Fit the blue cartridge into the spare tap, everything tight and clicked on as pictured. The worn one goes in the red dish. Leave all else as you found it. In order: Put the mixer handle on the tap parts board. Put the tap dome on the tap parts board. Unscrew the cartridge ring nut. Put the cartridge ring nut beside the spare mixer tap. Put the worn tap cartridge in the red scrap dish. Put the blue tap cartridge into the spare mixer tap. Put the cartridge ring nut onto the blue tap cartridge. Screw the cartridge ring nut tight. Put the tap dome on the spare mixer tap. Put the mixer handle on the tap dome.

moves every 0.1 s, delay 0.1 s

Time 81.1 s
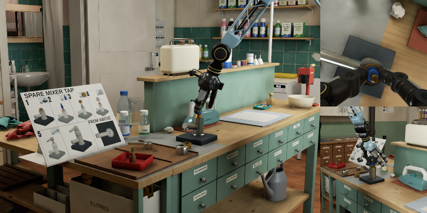C510 R545579716468592522538492592012t500480675i530596676m500515678r470601674e638430669

R500500500501498500500i500501500m500500499
R500501500501498499500i500501500m500501500
Rt500499500
Rm500501500
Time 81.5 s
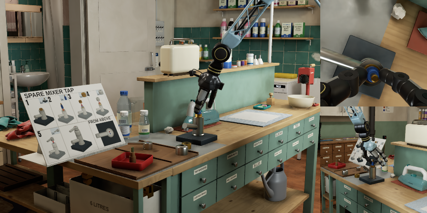C510 R545579716468592522535490593016t500479676i530596675m500517678r470601674e638430669

Rt500494500i500503498m500505500r500503498
Rt500490500i500515491m500511499r500513492
Rt500487500i500520488m500512500r500514491
Rt500491500i500519488m500509500r500513491
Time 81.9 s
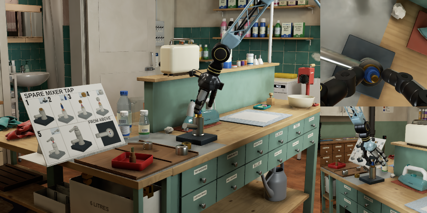C510 R545580716468592522535490593029t500472676i530604671m500524678r470608670e638431669

Rt500496500r500510492
R500498500i500508494r500510492
R500488500t500497500i500506495m500504500r500507494
R500476499500498500500t500494500i500505496m500507500r500504496
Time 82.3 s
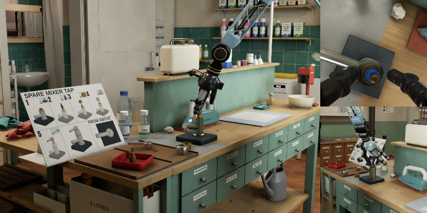C510 R545579716468592522535490593042t500466676i530621660m500531678r470622660e638430669

R500467497503490497500t500492500m500509500r500502498
R498465494506480494500
R495479490509467490500t500496500
R494497488511457487500
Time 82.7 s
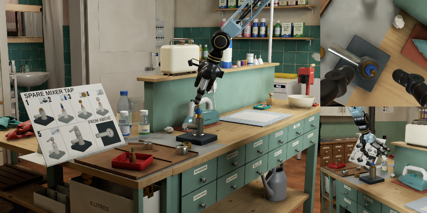C510 R544565714469593521514482597058t500459676i530625657m500540678r470625657e646425669

R493508487511452486500
R493510485511451486500
R494509486510452488500
R494509486509453488500e495511525
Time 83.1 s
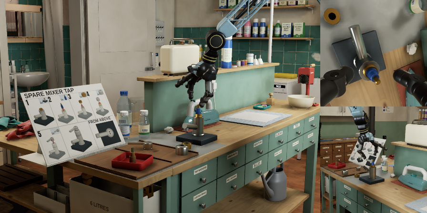C510 R541568708475595517442471576059t500458676i530625657m500540678r470625657e645427676

R494510487508453489500
R493510487507453489500
R494510486507453490500
R493509487506454491500
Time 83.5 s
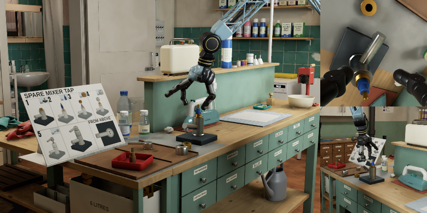C510 R538573702481597513403479515060t500458676i530625657m500540678r470625657e643433687

R494509487505455491500
R494509488505455491500
R494509487505454492500e492519524
R494509487504454493500
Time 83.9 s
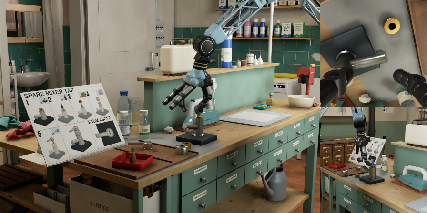C510 R536577696486599510415493447060t500458676i530624657m500540678r470625657e639439696

R495510488503454493500
R494510487502455493500
R494510487502456493500
R495511488501456494500
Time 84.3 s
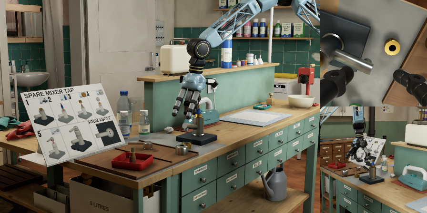C510 R533581690491599506469503405060t500458676i530624657m500540678r470625657e635448705

R494513488501456495500e488527521
R494516488500455495500
R494519488500455495500
R494524488499458496500
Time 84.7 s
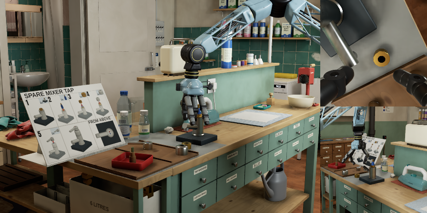C510 R531587685496600503536504407060t500458676i530624657m500540678r470625657e630460714

R495529488499463497500
R497532492499472498500
R498526495499485499500e490523506
R499517499e495514504
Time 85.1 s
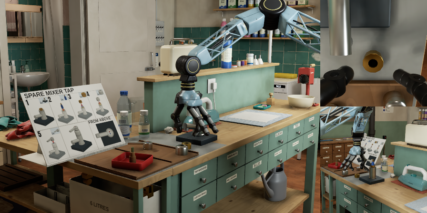C510 R529599680500600500576500435060t500458676i530624657m500540678r470625657e623473719

R500508500
R501502500500500501500
hold
hold
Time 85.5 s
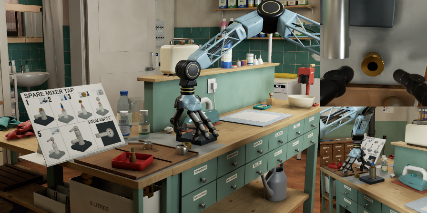C510 R529603680500600500577500436060t500458676i530624657m500540678r470625657e622477720

R501510501t500503500m500497500
R502520500m500496499r500499501
R501522500t500507499i500495504m500489498r500495504
R500517500t500501500i500501500m500499500r500501500
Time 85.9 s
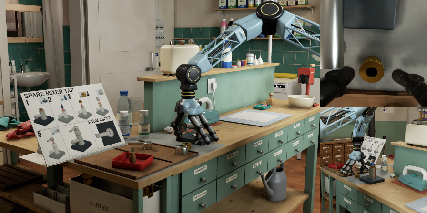C510 R530608680500600500577500436055t500460676i530624657m500537678r470624657e621479720

R501509500i500501499r500501499
Rt500499500
hold
hold
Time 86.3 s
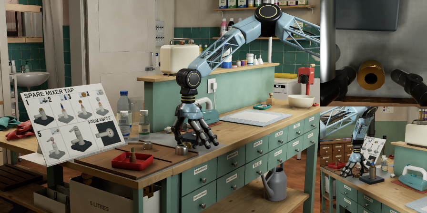C510 R530612680500600500577500436053t500461676i530624657m500537678r470624657e620481720

hold
hold
hold
R500500499
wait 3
Rt500503500m500497500
Rt500505500m500495500
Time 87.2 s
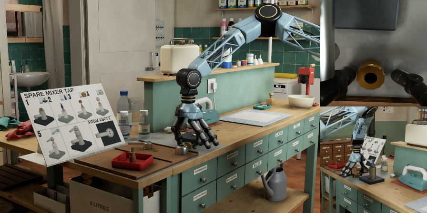C510 R530612680500600500577500436053t500461676i530624657m500537678r470624657e620481720

hold
Rt500505500m500495500
R500499500t500499500m500495500
hold
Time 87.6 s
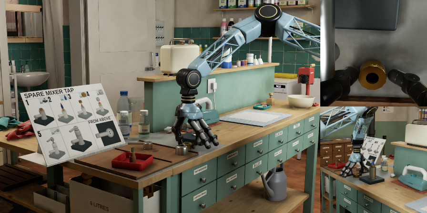C510 R530612680500600500577500436042t500466676i530624657m500531678r470624657e620481720

Rt500497500m500495500
Rm500495500
Rm500495500
Rt500501500m500499500
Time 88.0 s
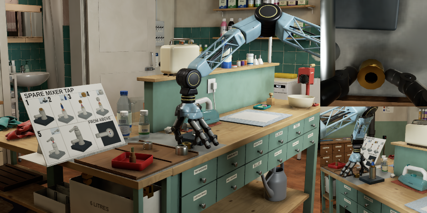C510 R530612680500600500577500436040t500463676i530624657m500526678r470624657e620481720

Rt500509498i500497502m500489496r500497502
Rt500517496i500493506m500477491r500493506
R500500500t500522494i500492506m500470487r500492506
Rt500520494i500492506r500492506
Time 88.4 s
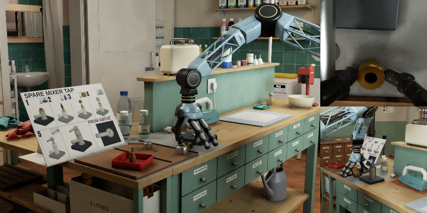C510 R530612680500600500577500436035t500466675i530620661m500524677r470620661e620481720

Rt500521493i500492506m500469487r500492506
Ri500492505r500492505
Ri500492505r500492505
Rt500520494i500492505r500492505
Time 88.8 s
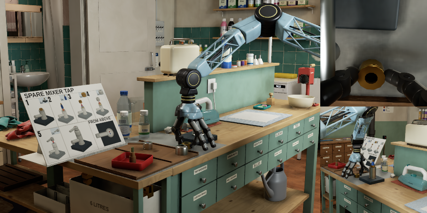C510 R530612680500600500577500436035t500467675i530610668m500524677r470610668e620481720

Ri500492504r500492505
R500495500i500492504r500492504
R500488500i500493504r500492504
R501476501r500493503
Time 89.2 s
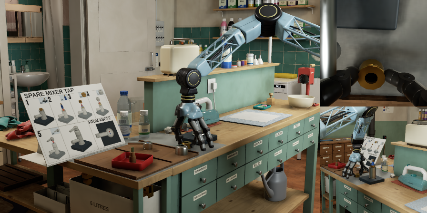C510 R530610680500600500577500436035t500467675i530600673m500524677r470600673e620481720

R502464503500499500500i500495503e512483503
R504456508500495499500e517481506
R507453516500491499500e522479509
R510455523500488500500e526480512
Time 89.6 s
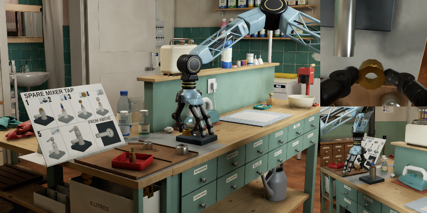C510 R531594682500600500580500440035t500467675i530595676m500524677r470595676e625473721

R513458530500484500500e529483516
R515462534500481499500e529487519
R515465536500480499500e529490519
R515466537500480499500e529491518
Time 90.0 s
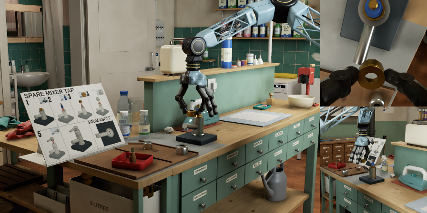C510 R536577695500600500593500462035t500467675i530595676m500524677r470595676e638466727

R516465537500480499500e530492517
R515472535500481500500
R513487532500483500500
R509502523500487499500
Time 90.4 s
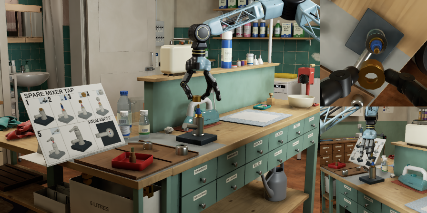C510 R543564711499600500600501491035t500467675i530595676m500524677r470595676e650462735

R504513512500494499500
R501513503
R501507500
hold
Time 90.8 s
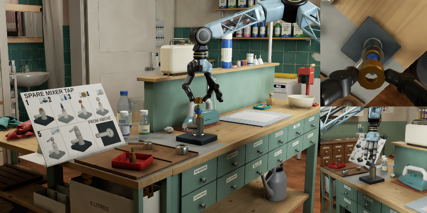C510 R545568715500600500600500500035t500467675i530595676m500524677r470595676e653465738

R500499500
hold
hold
R501503500499500500500
R501507501499500499500
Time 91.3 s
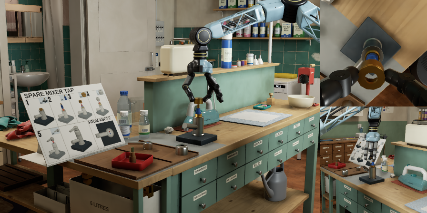C510 R545568715500600500600500500035t500467675i530595676m500524677r470595676e653465738

R500511501499500499500
R500514500
R500514500
R500512500
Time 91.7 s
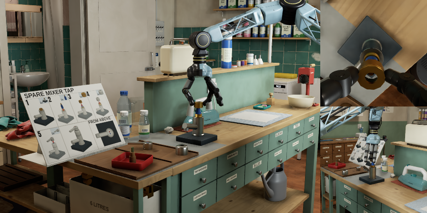C510 R545573716501600499600499500035t500467675i530595676m500524677r470595676e652467739

R500508499
R500506499
hold
hold
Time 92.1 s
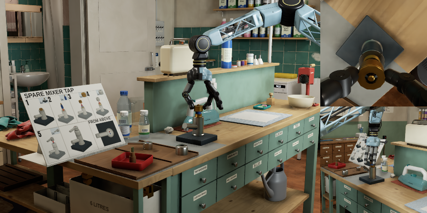C510 R545577715501600499600499500035t500467675i530595676m500524677r470595676e651469740

hold
hold
R501502501499500500500e501506505
R501504501498500500500
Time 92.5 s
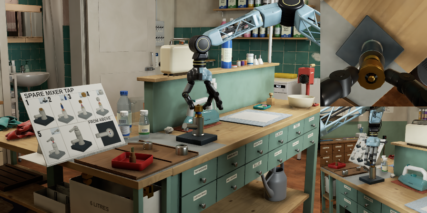C510 R545577715501600499600499500035t500467675i530595676m500524677r470595676e651469740

R501505502
R500504500
R500505499
R500505500
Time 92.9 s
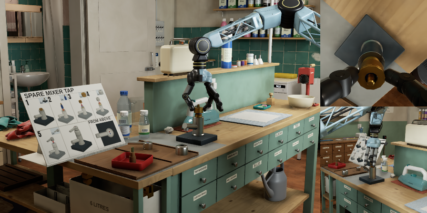C510 R545579715501600497600499500035t500467675i530595676m500524677r470595676e651471742

R500505501
R500505500
R500505500
R500503500
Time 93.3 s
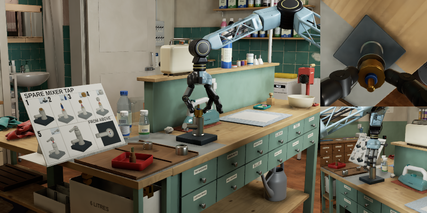C510 R545582716501600497600499500035t500467675i530595676m500524677r470595676e650472742

R501502499
hold
hold
R500502499500503499500t500522493m500467486
R500501499500507499500
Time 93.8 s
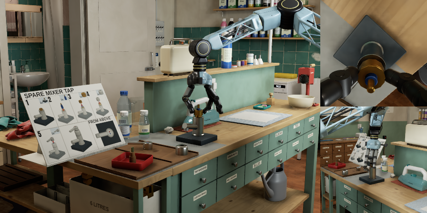C510 R545582716501600497600499500035t500467675i530595676m500524677r470595676e650472742

R500501499500513499500
R501501499500520499500
R500501499500530499500
R500502499501539499500e496487488
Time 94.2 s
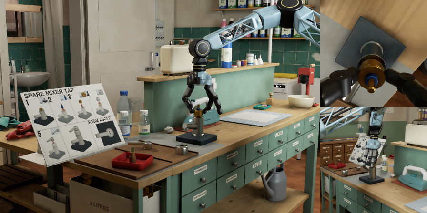C510 R545582716501600497598498481034t500467675i530595676m500524677r470595676e650470740

R500502499501543499500
R500502499501545499500
R499501500500546499500
R499502500500546499500
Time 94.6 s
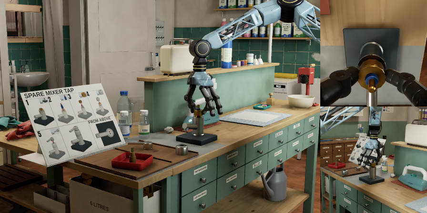C510 R545582715501600498575498434034t500467675i530595676m500525677r470595676e648463734

R499502500501545499500e493488484
R499502501501545499500
R499502501500545499500
R499502501500546499500
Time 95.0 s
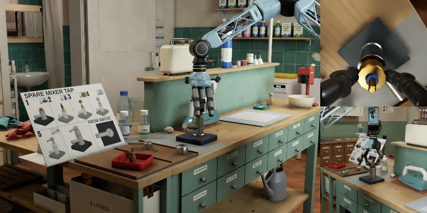C510 R545582715501600498507498400034t500468675i530595676m500525677r470595676e645457727

R499502502501547500500
R500502502501548500500
R500502502501548500500
R500502502501547499500
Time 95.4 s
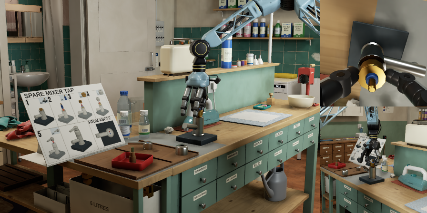C510 R544582715500600499441499419034t500468675i530595676m500525677r470595676e642451718

R501502503501547499500e493492483
R501502503501547500500
R501502503501548500500
R502502502501548500500
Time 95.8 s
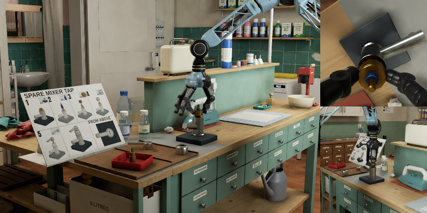C510 R544582715500600499403500477034t500468675i530595676m500525677r470595676e639447709

R502502502500548500500
R502502502500549500500
R503502502500550499500
R503502502500550499500
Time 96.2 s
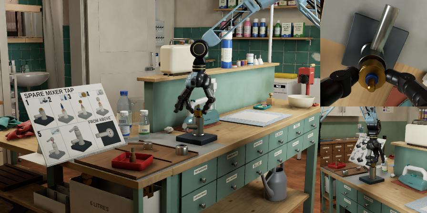C510 R543582716499600500412499547034t500468675i530595676m500525677r470595676e636444700

R503502501500550499500
R504502501500549500500e493498482
R504502500500549500500e494498483
R504502500500550499500
